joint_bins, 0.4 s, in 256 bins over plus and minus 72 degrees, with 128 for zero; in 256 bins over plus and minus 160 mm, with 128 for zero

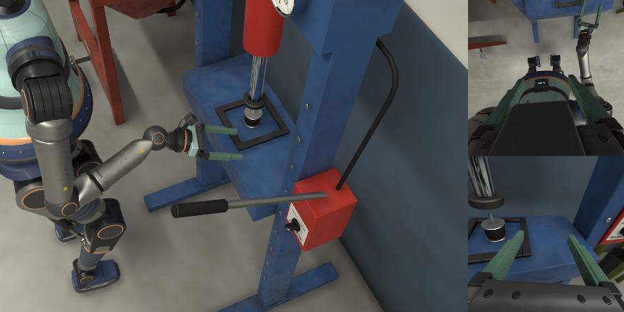R joints -13 16 -9 116 -37 -40 -130, 490 -306 81, 92 -27 -28, -27 -96 4, 80. L joints 159 -2 -108 63 -20 107 -115, 282 -36 542, 0 0 -100, 0 -100 0, 80. Torso joints 390. Camera 39 -1100 1367, 28 49 -83, 90 -43 5

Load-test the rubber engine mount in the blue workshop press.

118 129 162 111 126 178 162 255 128 128 128 128 128 128 128 255 128
